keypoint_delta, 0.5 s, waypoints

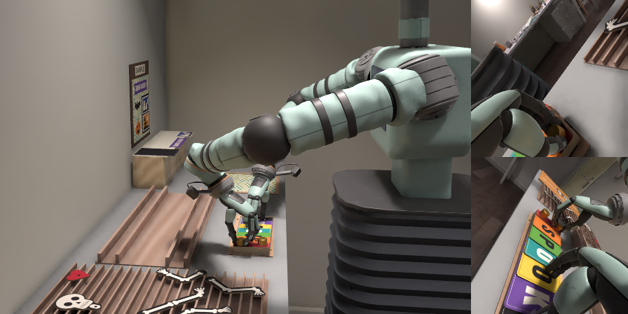R 65 489 1261, -4 100 -6, -48 -7 -88, 60, tips 13 3 105, 20 76 106, 5 75 105. L 23 475 1099, 0 100 1, -96 0 26, 11, tips 14 -26 104, 20 -50 105, 4 -50 105. Base. Camera 505, 1 25 97, 100 -2 0

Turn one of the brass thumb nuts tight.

R500509500499499498503501506t500502500i500500500m500502501 L500501501512501499488501501t497472487i498510496m500514493 B500500500
